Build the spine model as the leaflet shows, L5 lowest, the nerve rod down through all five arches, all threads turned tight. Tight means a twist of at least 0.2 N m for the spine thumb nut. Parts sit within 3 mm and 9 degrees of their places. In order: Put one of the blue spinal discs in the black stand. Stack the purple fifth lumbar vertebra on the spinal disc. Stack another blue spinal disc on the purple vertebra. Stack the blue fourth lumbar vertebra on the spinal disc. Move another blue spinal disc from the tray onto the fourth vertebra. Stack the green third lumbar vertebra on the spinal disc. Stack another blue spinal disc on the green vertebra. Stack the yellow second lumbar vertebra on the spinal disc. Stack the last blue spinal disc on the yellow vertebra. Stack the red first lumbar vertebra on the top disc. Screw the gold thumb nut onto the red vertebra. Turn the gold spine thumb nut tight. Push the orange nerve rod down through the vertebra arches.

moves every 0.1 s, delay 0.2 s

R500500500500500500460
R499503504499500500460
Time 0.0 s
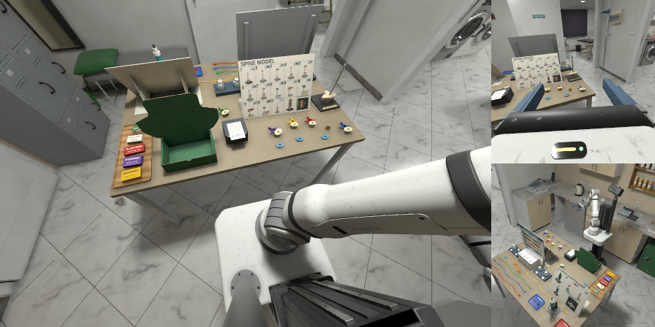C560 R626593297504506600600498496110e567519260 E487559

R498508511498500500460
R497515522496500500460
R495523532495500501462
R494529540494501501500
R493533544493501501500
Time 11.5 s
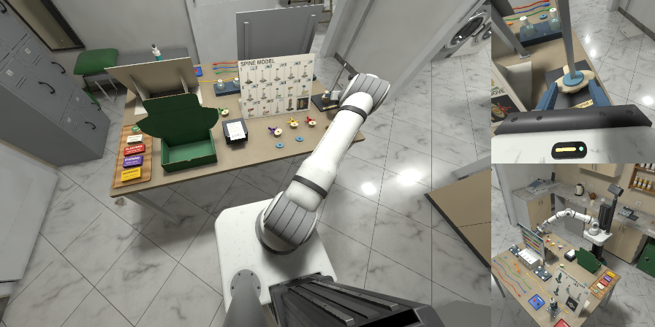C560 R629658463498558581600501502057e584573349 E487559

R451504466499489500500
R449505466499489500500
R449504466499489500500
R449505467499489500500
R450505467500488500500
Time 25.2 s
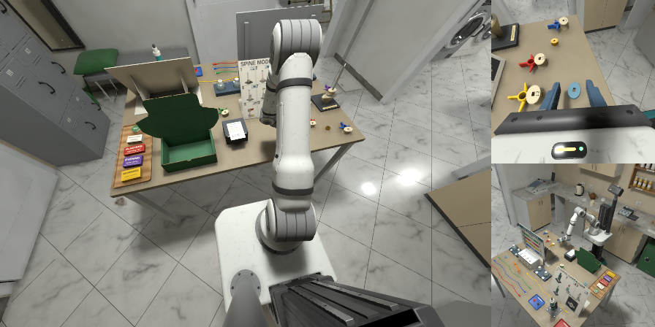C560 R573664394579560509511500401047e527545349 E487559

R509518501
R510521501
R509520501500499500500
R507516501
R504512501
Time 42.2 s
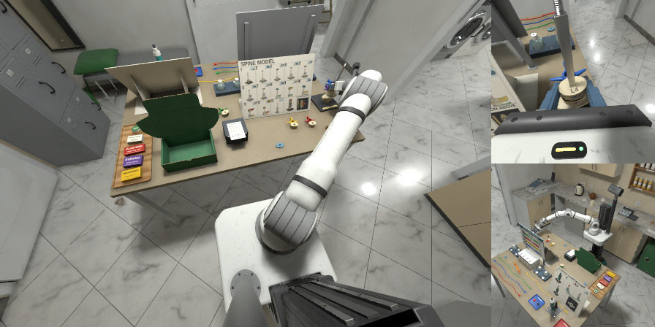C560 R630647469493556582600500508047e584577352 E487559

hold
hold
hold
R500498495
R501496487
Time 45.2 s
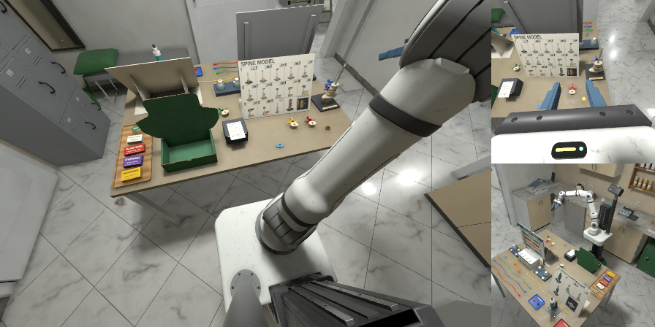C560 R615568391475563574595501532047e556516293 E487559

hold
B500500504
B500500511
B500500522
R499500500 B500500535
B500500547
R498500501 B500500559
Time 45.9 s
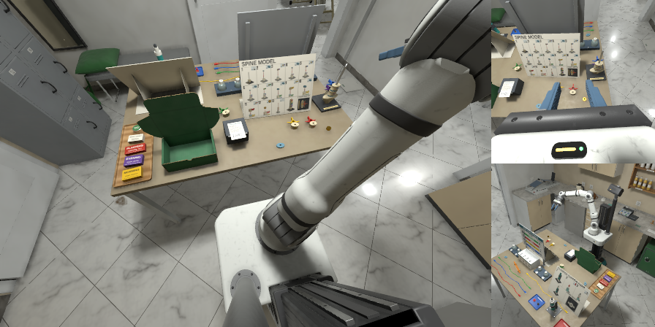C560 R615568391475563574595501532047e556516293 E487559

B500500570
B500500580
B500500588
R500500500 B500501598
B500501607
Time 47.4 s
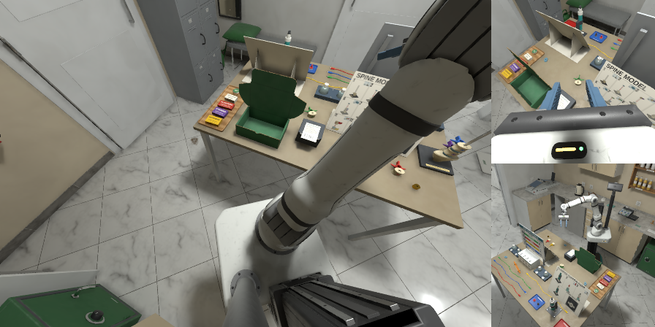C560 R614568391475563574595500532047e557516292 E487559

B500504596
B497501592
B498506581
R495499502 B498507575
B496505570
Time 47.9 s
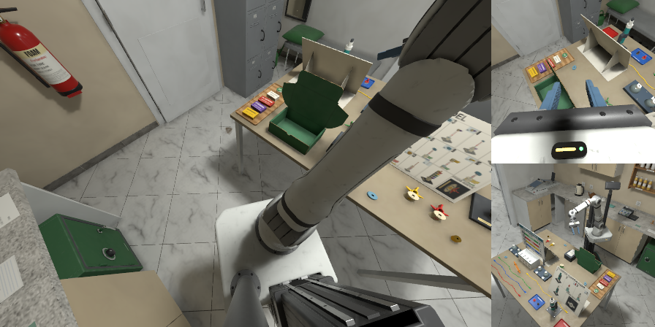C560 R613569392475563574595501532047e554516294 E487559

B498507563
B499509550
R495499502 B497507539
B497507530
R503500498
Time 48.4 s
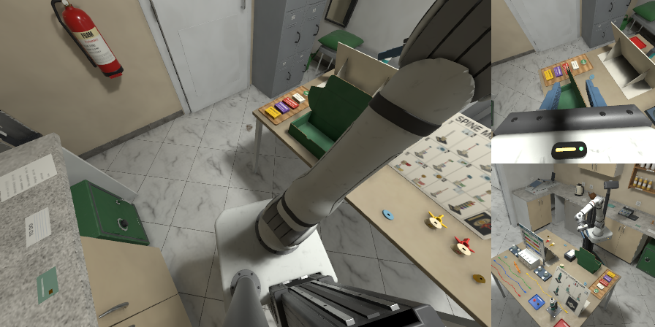C560 R614568391475563574595501532047e557516293 E487559

B500508514
R502501500 B505508514
B513508515
R498500502 B520508514
B527507512
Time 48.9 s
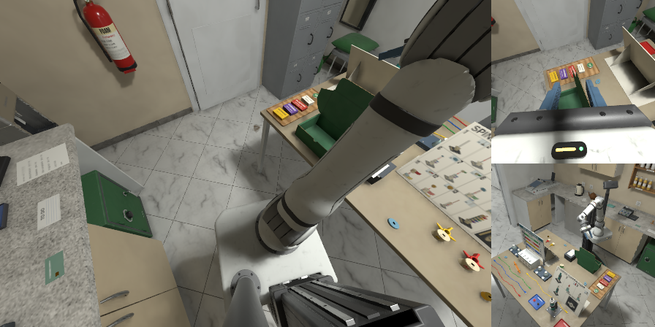C560 R614568391475563574595501532047e555516294 E487559

B533506513
B540506518
B545506523
R499500501 B549505527
B552505532
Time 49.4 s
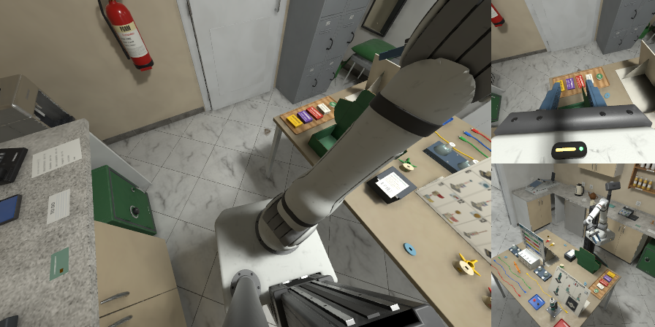C560 R615568391475563574595501532047e555516296 E487559

B554505535
B556505539
B556506541
B556506541
B554506540
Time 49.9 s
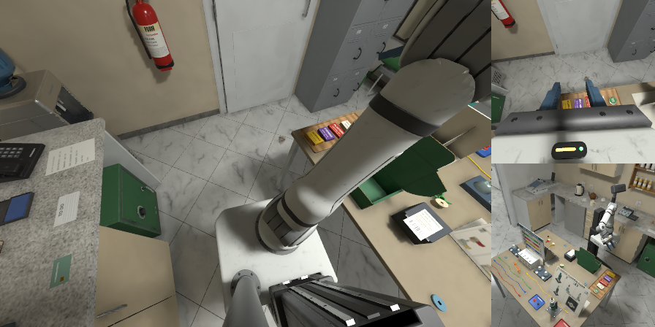C560 R614568391475563574595501532047e556516293 E487559

B552507538
B548507534
B544506529
B539507522
B533507517
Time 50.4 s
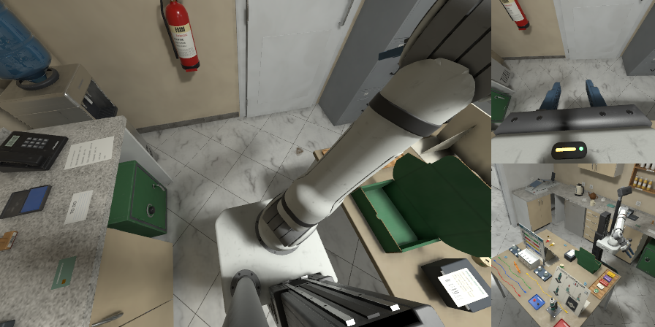C560 R614568391475563574595501532047e556516293 E487559

R501500499 B527507512
B520508506
B514508502
hold
hold
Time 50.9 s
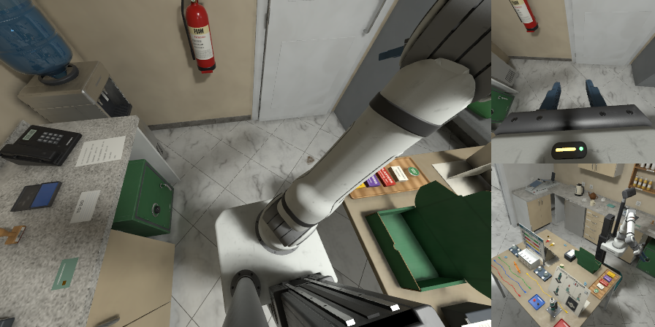C560 R615568391475563574595501532047e556516293 E487559

hold
hold
hold
B500500500 E495499
E480496
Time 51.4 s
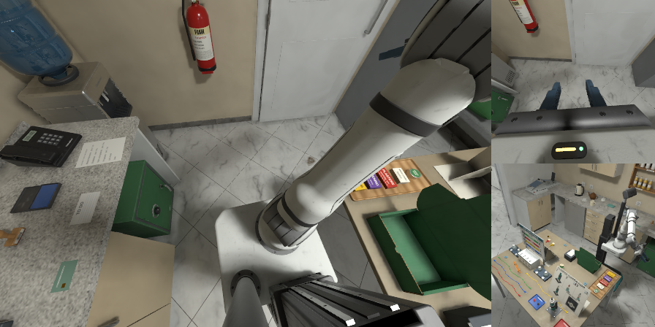C560 R615568391475563574595501532047e556516293 E487559

E454491
E423484
E392478
E366472
E345469
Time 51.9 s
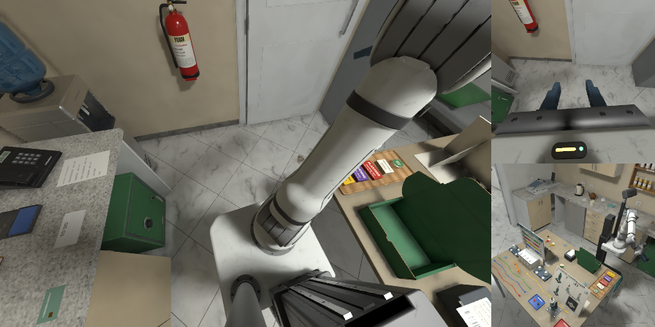C559 R599568401468563571591501541047e550516298 E482558

E332466
E326465
E328465
E338467
E356470
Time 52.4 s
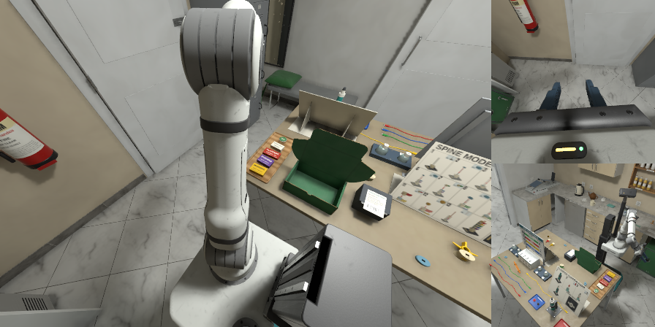C549 R446572416426563525533501594047e487519310 E435549

E380475
E410482
E444489
hold
hold
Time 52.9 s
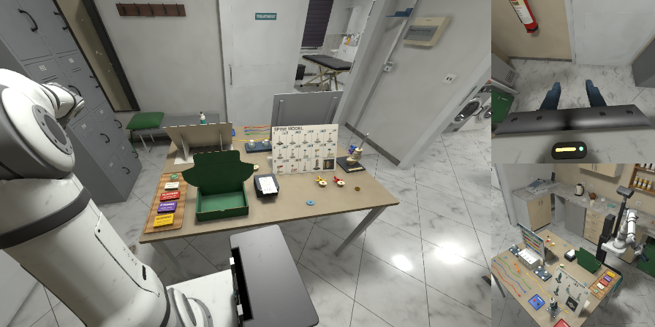C541 R336575331428563470462501593047e437523278 E394540

hold
hold
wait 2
R495501508500503501515
R488502518499508503500
R479504534498515505500
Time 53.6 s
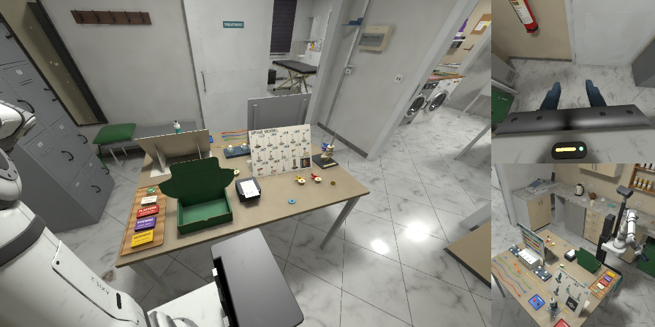C540 R326575314431563463453501588047e432523272 E388539

R473505546498520507500
R473507554498522508500
R476509557497523507500
R481510559497524507500
R485511560497525507500
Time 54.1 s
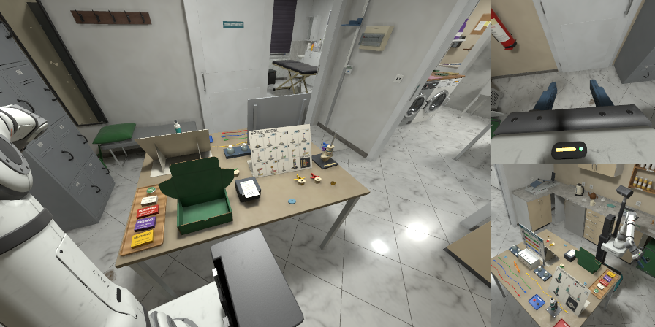C540 R317577328421556478473500596062e427526278 E388539

R490513560496526506500
R494514560496526505500
R499516560496525505500
R503518560496525505500
R508521559496526504500
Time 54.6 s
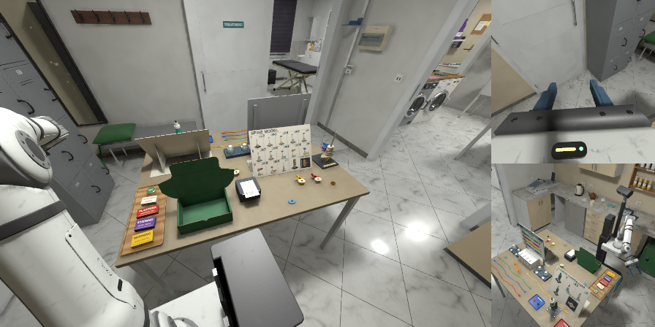C540 R309583357412547509514507599062e421532287 E388539

R512523557496526503500
R516525554495526503500
R520527553495525503500
R524529550495525502500
R528530547495526501500
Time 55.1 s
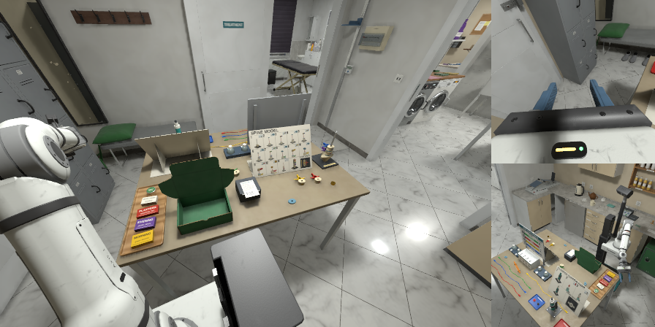C540 R313594389422543545557517581062e415539296 E388539

R531532543494526501500
R533534540494525500500
R536536536494525500500
R538537532494525499500
R540537527494525499500
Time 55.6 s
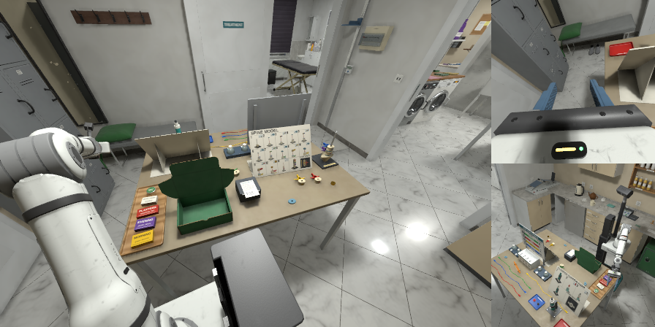C540 R327610412446548570584525548062e412547304 E388539

R542539523493525498500
R544540519493525498500
R545541515493525498500
R546541509493525497500
R546541505493524496500
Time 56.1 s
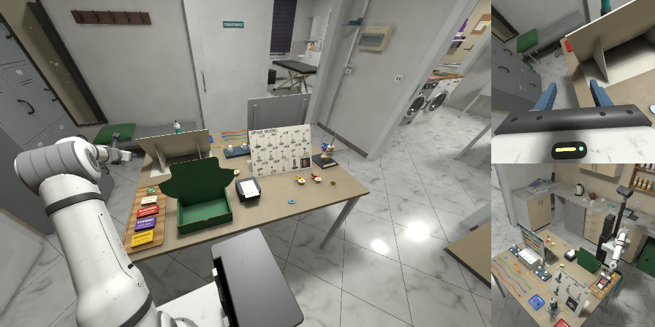C540 R347629426480557579596527505062e408555312 E388539

R546541500492524496500
R547541496492524496500
R546540491492525495500
R545540486491525494500
R544540481490524494500
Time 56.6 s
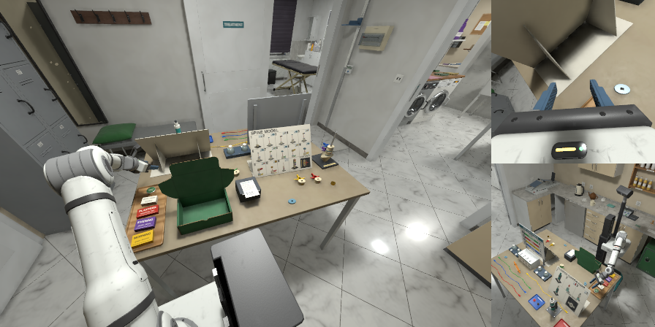C540 R370651428516568572590520462062e407565319 E388539

R542537478490523494500
R534528480492519495500
R522519485495513496500
R510508492497507498500
R503503497
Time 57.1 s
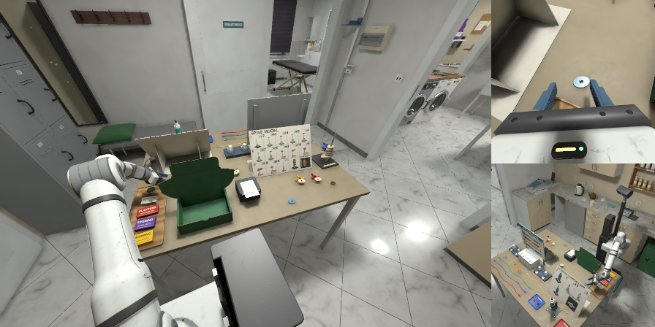C540 R391669419547574548569503428062e406576325 E388539

R500500500
hold
hold
R503504503
R506510507
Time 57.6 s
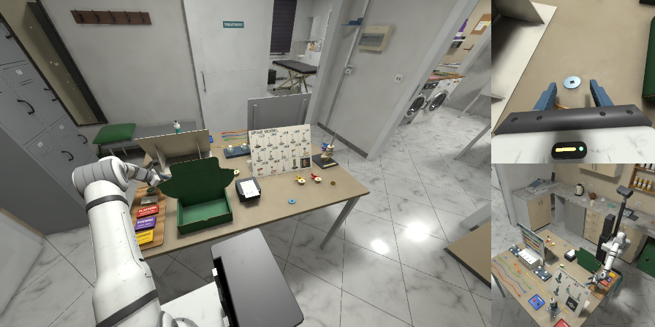C540 R394672417551574543564500423062e406578326 E388539

R509517510501499500500
R511520512
R510520509
R507516507
R504513504
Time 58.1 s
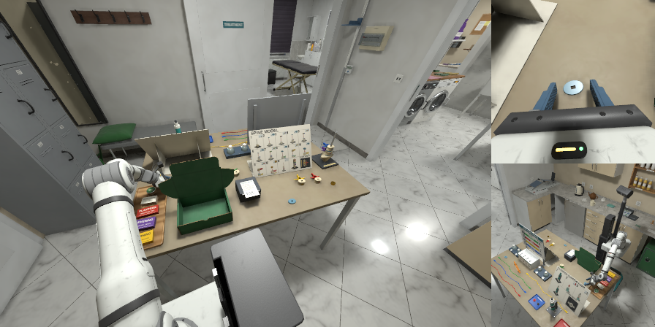C540 R398678422551574544565500424062e407582329 E388539

R503510503
R502507501
hold
hold
R500499500500500500460
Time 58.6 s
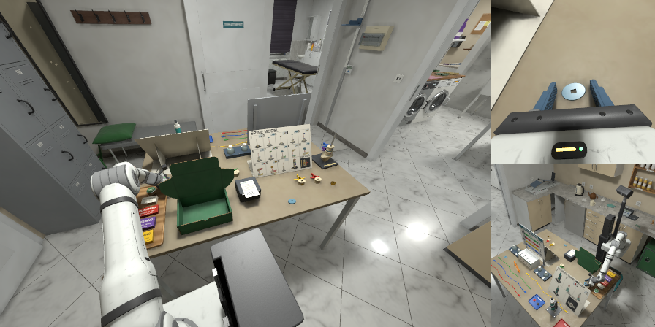C540 R400684423551574544565501424062e407587331 E388539

R500499500500500500460
R500500500500500500460
R500500500500500500460
R500500500500500500460
R500500500500500500490
R500500500500500500490
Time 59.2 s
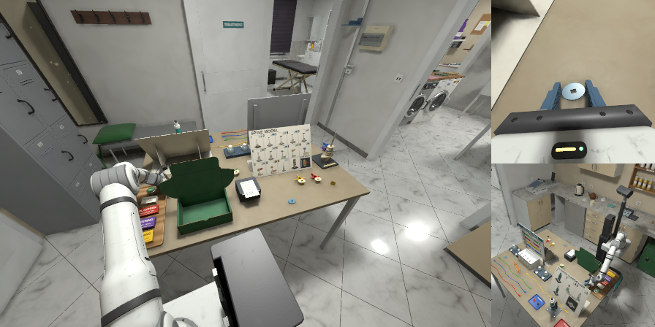C540 R400684423551574544565501424044e407587332 E388539

R500500500500500500490
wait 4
R500491499
R499480499
R499463499500500501500
R500451500
R501443503501499501500
R502443506502497500500
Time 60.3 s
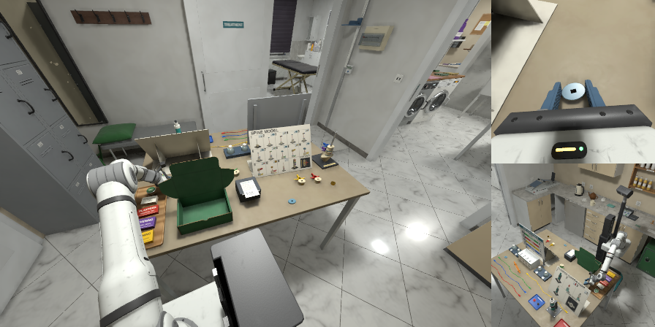C540 R399677423550574544565501424044e408582330 E388539

R504444512505494500500
R505445518507492501500
R505448526510488501500
R504451532512484501500
R502456537514480500500
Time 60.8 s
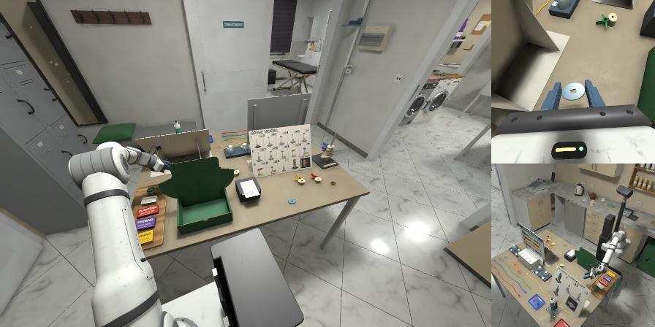C540 R401648427546572552571506429043e414565324 E388539

R500460539515477500500
R495467537514474500500
R491475531511472500500
R488481521508470499500
R486487513505469498500
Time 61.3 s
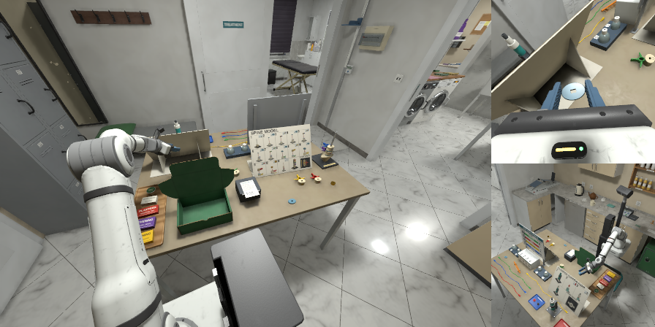C540 R401627445522557579590519461043e423556321 E388539

R486491503502470498500
R487494495500470497500
R491493485498470495500
R496491477497470494500
R502488468495471493500
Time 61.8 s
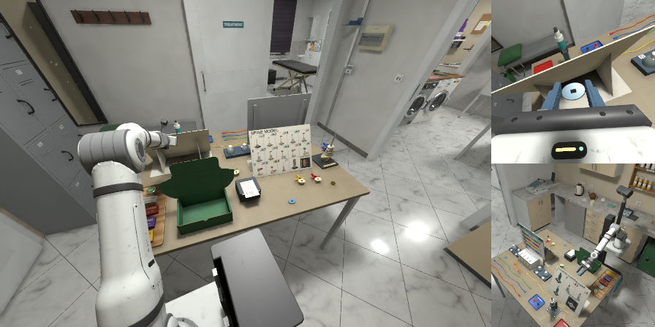C540 R395620450481551584598517511043e432551320 E388539

R508485461494472491500
R514481455494473489500
R519479452494475488500
R523478451493477488500
R524479453494480489500
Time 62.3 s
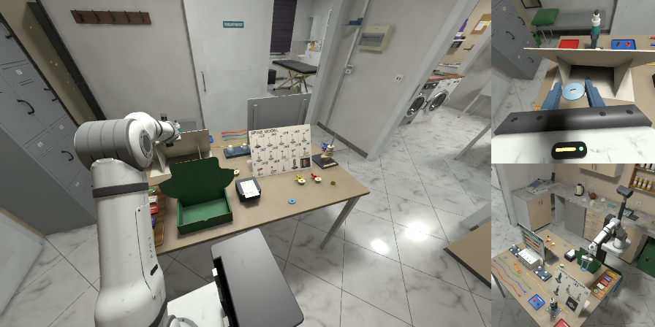C540 R397613434452561563583506556043e442541313 E388539

R521484463495486491500
R514490475497491494500
R507496488498495497500
R502499496
hold
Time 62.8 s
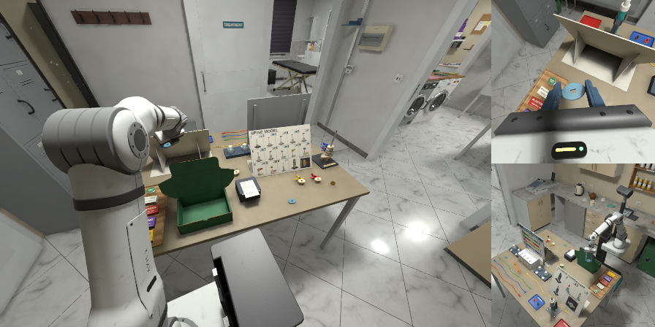C540 R407604414448573543563499577043e449532301 E388539

hold
hold
B499500500
B495500499
B490500498
B484500497
